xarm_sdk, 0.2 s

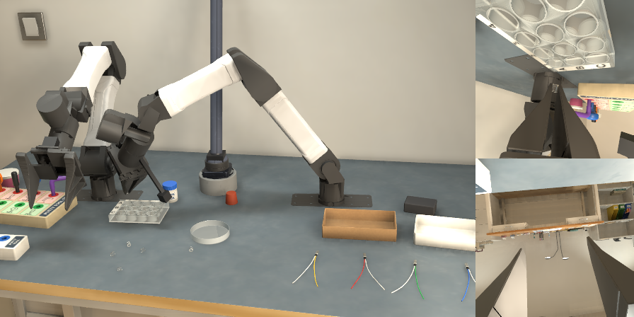R 356 -296 121, 86 3 -51, -7 100 -6, 75. L 150 -198 61, -45 -53 -72, 76 -65 0, 7. Camera 1436 312 669, -91 -16 -37, -15 99 -5
right.set_servo_cartesian([356.3, -295.6, 121.3, -173.1, 58.9, -170.1])
right.set_gripper_position(850)
left.set_servo_cartesian([150.0, -197.5, 60.7, 180.0, 43.9, 49.7])
left.set_gripper_position(85)

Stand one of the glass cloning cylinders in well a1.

left.set_servo_cartesian([142.9, -196.7, 46.0, 180.9, 43.6, 50.3])
left.set_gripper_position(75)
